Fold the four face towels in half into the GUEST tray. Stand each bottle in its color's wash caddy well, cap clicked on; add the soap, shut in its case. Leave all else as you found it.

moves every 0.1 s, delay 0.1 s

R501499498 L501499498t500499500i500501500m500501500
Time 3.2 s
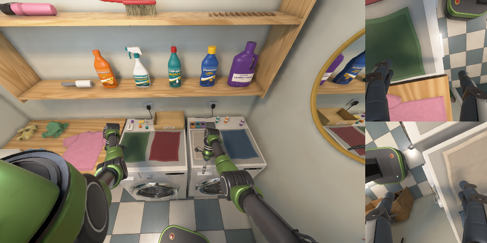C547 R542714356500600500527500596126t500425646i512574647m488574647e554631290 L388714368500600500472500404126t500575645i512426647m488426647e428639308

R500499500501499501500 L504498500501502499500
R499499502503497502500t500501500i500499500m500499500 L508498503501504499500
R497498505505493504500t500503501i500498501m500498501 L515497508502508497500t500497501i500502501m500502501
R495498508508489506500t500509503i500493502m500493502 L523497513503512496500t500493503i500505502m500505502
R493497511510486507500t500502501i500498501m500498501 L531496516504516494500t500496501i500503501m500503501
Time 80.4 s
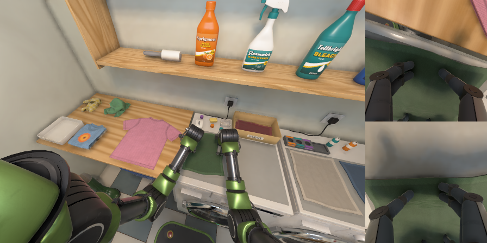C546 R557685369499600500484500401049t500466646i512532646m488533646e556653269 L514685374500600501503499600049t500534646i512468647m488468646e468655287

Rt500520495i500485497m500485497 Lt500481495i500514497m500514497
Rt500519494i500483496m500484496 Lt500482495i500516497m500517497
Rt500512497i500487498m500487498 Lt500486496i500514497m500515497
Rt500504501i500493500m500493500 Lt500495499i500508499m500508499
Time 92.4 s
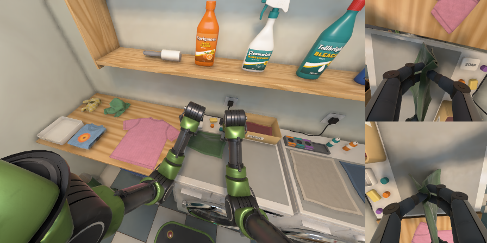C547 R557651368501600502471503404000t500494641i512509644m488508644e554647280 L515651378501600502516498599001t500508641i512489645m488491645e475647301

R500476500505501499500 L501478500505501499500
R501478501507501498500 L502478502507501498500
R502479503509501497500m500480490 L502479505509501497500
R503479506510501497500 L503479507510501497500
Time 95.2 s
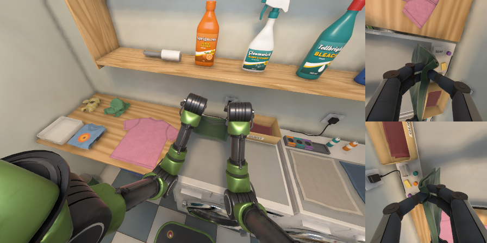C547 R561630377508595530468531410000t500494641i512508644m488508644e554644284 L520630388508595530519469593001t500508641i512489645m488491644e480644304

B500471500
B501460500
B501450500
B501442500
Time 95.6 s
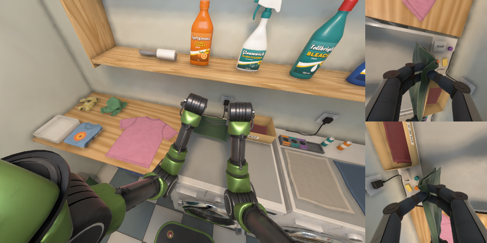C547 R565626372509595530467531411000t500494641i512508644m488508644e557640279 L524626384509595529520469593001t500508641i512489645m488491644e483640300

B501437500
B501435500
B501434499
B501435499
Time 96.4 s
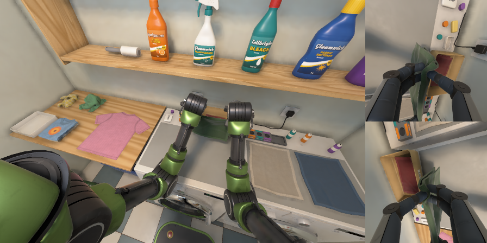C546 R567629372508595530468531411000t500494641i512508644m488508644e561643279 L526629384508595530519469593001t500508641i512489645m488491644e487643300

B501470500
B501481500
hold
hold
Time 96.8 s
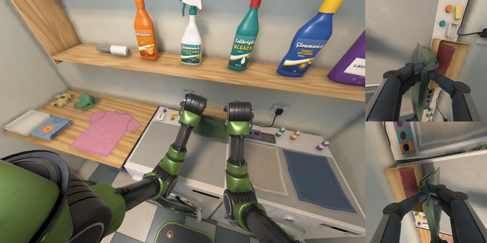C547 R562632372508595530468531411000t500494641i512508644m488508644e553646279 L521632383508595530519469593001t500508641i512489645m488491644e478646300

hold
hold
hold
hold
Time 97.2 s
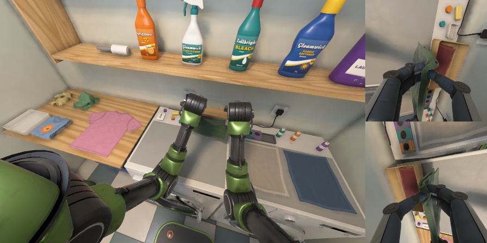C546 R562629374508595530468531410000t500494641i512508644m488508644e555644281 L521630385509595530519469593001t500508641i512489645m488491644e481644301

hold
hold
hold
hold
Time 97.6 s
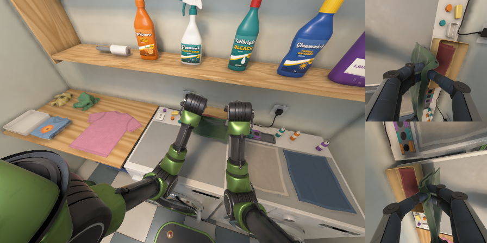C547 R561632372508595530468531411000t500494641i512508644m488508644e553646279 L520632383508595530519469593001t500508641i512489645m488491644e479646300

hold
hold
R501499502501500500500 L501499502501500500500
R501499505 L501499505
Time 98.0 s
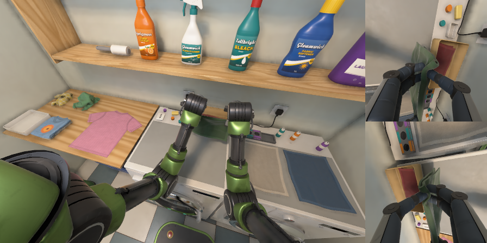C546 R562630374508595530468531410000t500494641i512508644m488508644e555644281 L521630385508595530519469593001t500508641i512489645m488491644e480644302

R502499510502500499500 L502499510502500499500
R503498514503500499500 L502499514503500499500
R504498519504500499500 L504499519504500499500
R505498523505500499500 L505498523505500499500
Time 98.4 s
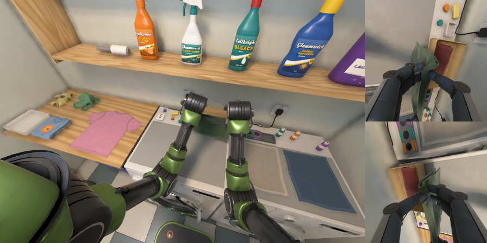C546 R563629378509594532468533411000t500494641i512508644m488508644e555642283 L522630389509594532519467592001t500508642i512490645m488491644e480643303

R505498526506500498500 L506498526506500498500
R506499528507500498500 L505498528507500498500
R506499528507500498500 L505498528507500498500
R506499528507500498500 L505499528507500498500
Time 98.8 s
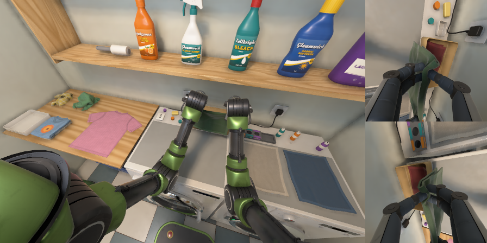C546 R565629386510592537469539413000t500494641i512508644m488508644e555641285 L524629397510592537518462591001t500509642i512490644m488491644e481641305

R507498527506500498500 L506499527507500498500
R507499527506500498500 L507499527507500498500
R507499527506500498500 L507499527506500498500
R507499527507500498500 L507499527506500498500
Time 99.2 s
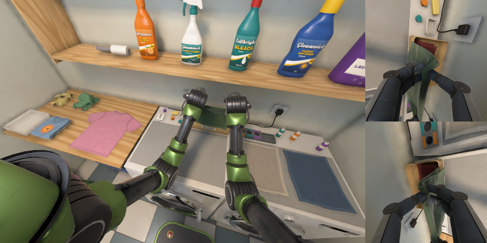C546 R567629398513589544470546417000t500494641i512508644m488508644e556638289 L526629409512589545517454587001t500509642i512490644m488491644e481639309

R507500527506500499500 L507499527506500498500
R507501527506500499500 L507500527506500498500
R508502527506500499500 L507502527506500499500
R508504527505500498500t500523486 L508504527505500499500
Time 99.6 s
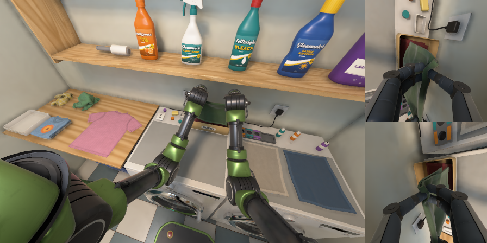C546 R570629408514585550471552420000t500494641i512508644m488508644e557635292 L529629419514585550516448584001t500509642i512490644m488491644e482636312

R508506527505500498500 L508507527505500499500
R508508527505500498500 L508508526505500498500
R507510525505500499500 L507509526505500498500
R507510524505500499500 L507510524505500498500
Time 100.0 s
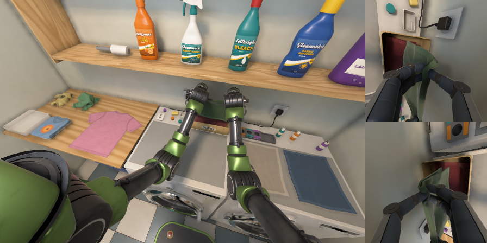C546 R572631416515583554472556422000t500494641i512508644m488508644e558633294 L531631428515583554516444581001t500509642i512490644m488491644e483633315

R506510522505500499500 L506510523505500499500
R506510521505500499500 L506511520505500499500
R505511519 L505511519
R505512517 L505512517503500499500
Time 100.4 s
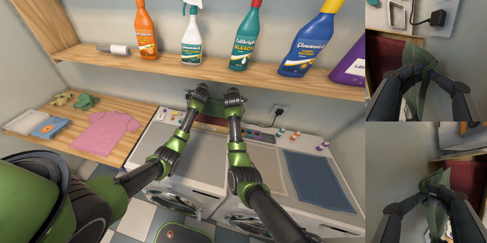C546 R575635425516579559472561426000t500494641i512508644m488508644e559630297 L534635436516579559515439578001t500509642i512490644m488492644e483630317

R505513516502500499500 L504513516
R505514515 L504515515502500499500
R504515513502500499500 L503514514
R503514511 L503515511
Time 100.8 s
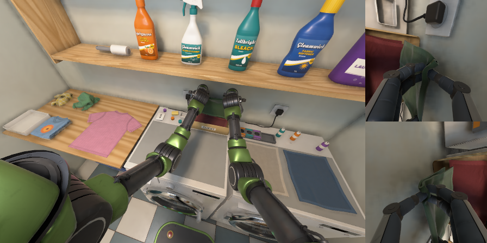C546 R576640431517578560472562427000t500494641i512508644m488508644e559626300 L535640443517578561514437577001t500509642i512490644m488492644e484627320

R502513509502500500500 L502513509502500500500
R502512506 L502511506
R502508504 L501508504
R501506502 L501506502
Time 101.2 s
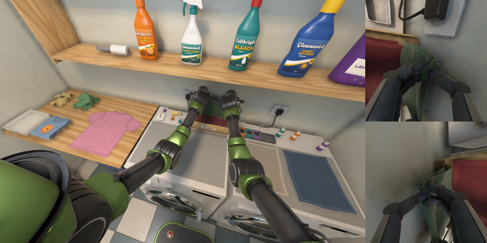C546 R577645435517577562473564428000t500494641i512508644m488508644e560624302 L536645446517577562514436576001t500509642i512490644m488492644e485625322

R501503501 L500503501
hold
hold
hold
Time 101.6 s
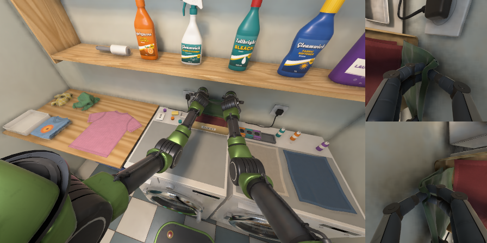C546 R578647436517577562473564428000t500494641i512508644m488508644e560623303 L537647448517577562514436576001t500509642i512490644m488492644e485624323

hold
hold
R500498498
L499498498
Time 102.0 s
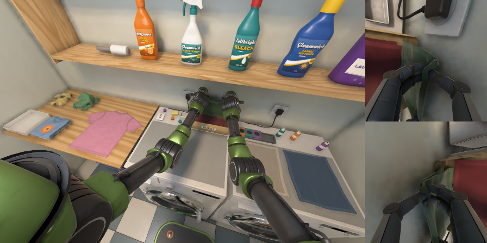C546 R578647436517577562473564428000t500494641i512508644m488508644e560623303 L537647448517577562514436576001t500509642i512490644m488492644e485624323

hold
hold
hold
hold
hold
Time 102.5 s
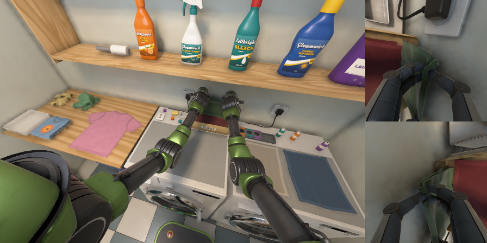C546 R578647436517577562473564428000t500494641i512508644m488508644e560623303 L537647447517577562514436576001t500509642i512490644m488492644e485624323

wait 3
L500498499
hold
R500499498 L500499498
R500501497 L499500498
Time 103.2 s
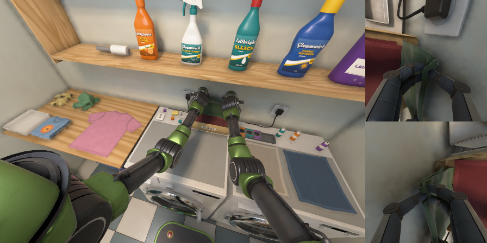C546 R578647436517577562473564428000t500494641i512508644m488508644e560623303 L537647448517577562514436576001t500509642i512490644m488492644e485624323

R500503497499500500500 L499502497499500500500
R500504496498500500500 L499504497498500500500
R500506496497500501500 L499507496497500500500
R499508495497500501500 L499509495497500501500
